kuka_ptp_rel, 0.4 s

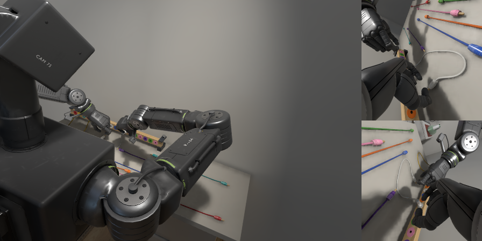R joints 98 18 -111 98 64 -28 0, 538 84 77, 49 3 -87, 1 100 4, 10, tips 14 23 91, 14 56 91, 6 36 62, -8 34 56, -18 33 50. L joints 94 57 -113 96 119 -34 -76, 546 211 28, 36 1 -93, -3 100 0, 11, tips 15 -23 91, 15 -56 92, 6 -37 61, -8 -33 53, -18 -33 48. Torso joints 640. Base. Camera -172 -333 647, 84 23 -50, 35 -92 16

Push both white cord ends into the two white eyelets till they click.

R: PTP_REL {A1 0.01, A2 0.01, A3 0.02, A4 0.05, A5 -0.06, A6 -0.04, A7 0.06}
R: GRIP(10.0)
L: PTP_REL {A1 0.25, A2 -0.34, A3 0.77, A4 -0.85, A5 0.60, A6 -1.58, A7 0.17}
L: GRIP(10.3)
L: SET_thumb({thumb_x 0.0, thumb_y -1.2, thumb_z 0.0})
L: SET_middle({middle_x 0.0, middle_y 0.2, middle_z 1.1})
L: SET_ring({ring_x 0.1, ring_y -1.1, ring_z 2.0})
L: SET_little({little_x -0.3, little_y -0.2, little_z 1.1})
